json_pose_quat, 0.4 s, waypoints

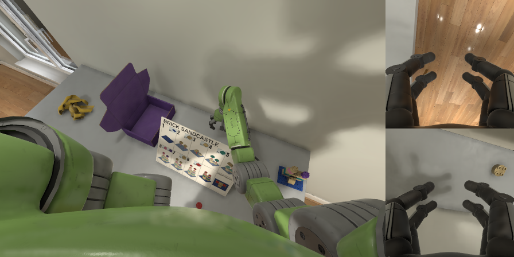R 510 -67 135, 0 0 -100, 3 100 0, 46, tips 19 -31 146, 18 31 147, -18 30 147, -18 -31 146. L 37 504 222, 0 0 -100, -100 0 0, 46, tips 18 31 147, 18 -31 147, -18 -31 147, -18 31 147. Base. Camera 95 9 882, 45 8 -89, 17 -98 0
{"right": {"position": [0.510, -0.067, 0.135], "rotation": [0.002, 0.015, 1.000, 0.001], "gripper": 0.046, "thumb": [0.019, -0.031, 0.146], "index": [0.018, 0.031, 0.147], "middle": [-0.018, 0.030, 0.147], "ring": [-0.018, -0.031, 0.146]}, "left": {"position": [0.037, 0.504, 0.222], "rotation": [0.000, -0.706, 0.708, 0.002], "gripper": 0.046, "thumb": [0.018, 0.031, 0.147], "index": [0.018, -0.031, 0.147], "middle": [-0.018, -0.031, 0.147], "ring": [-0.018, 0.031, 0.147]}, "base": [0.000, 0.000, 0.000]}

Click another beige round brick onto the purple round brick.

{"right": {"position": [0.517, 0.069, 0.103], "rotation": [-0.010, -0.127, 0.992, -0.002]}, "left": {"position": [0.037, 0.506, 0.221], "rotation": [0.000, -0.706, 0.708, 0.001], "thumb": [0.018, 0.030, 0.146]}}
